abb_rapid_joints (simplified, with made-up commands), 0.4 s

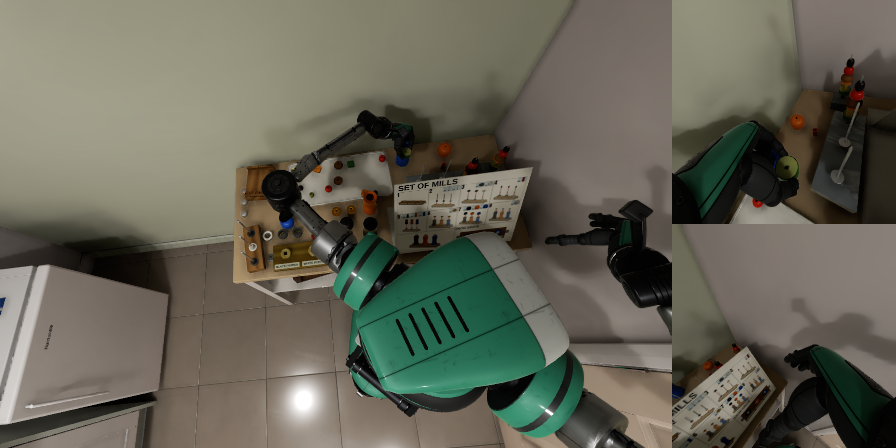R joints 23 133 38 129 130 -65 99, 328 -108 439, 16 52 -84, 87 -47 -13, 96, tips 15 -12 123, 21 106 124, 4 106 125, -13 107 122, -28 104 102. L joints 111 88 -107 105 102 -51 19, 492 351 153, -6 -38 -92, -100 4 5, 20, tips 15 -21 124, 15 -67 125, 6 -43 68, -10 -41 60, -21 -40 55. Torso joints 275. Base. Camera -104 110 1070, 24 28 -93, 59 -80 -9
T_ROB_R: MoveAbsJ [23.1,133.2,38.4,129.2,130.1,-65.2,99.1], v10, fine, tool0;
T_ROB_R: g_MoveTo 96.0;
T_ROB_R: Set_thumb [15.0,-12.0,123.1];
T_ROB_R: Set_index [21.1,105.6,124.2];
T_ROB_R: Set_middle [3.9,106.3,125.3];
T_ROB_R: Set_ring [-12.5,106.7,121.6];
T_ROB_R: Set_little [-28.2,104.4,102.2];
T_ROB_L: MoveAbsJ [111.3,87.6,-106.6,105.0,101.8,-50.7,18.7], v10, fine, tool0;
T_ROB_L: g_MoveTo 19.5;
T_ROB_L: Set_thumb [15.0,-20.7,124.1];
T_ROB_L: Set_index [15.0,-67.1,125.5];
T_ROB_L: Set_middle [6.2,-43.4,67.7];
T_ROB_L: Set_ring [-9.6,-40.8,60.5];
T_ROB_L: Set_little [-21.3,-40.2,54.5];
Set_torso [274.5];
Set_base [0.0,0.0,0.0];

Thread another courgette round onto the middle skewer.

T_ROB_R: MoveAbsJ [23.0,133.2,38.3,129.3,130.0,-65.1,99.1], v10, fine, tool0;
T_ROB_R: Set_thumb [14.9,-12.0,123.1];
T_ROB_L: MoveAbsJ [113.7,72.5,-107.4,95.0,119.0,-53.8,3.0], v300, fine, tool0;
T_ROB_L: g_MoveTo 4.6;
T_ROB_L: Set_thumb [15.3,-25.2,123.5];
T_ROB_L: Set_index [16.0,-61.7,123.7];
T_ROB_L: Set_ring [-9.7,-40.1,61.1];
T_ROB_L: Set_little [-21.1,-40.1,54.4];
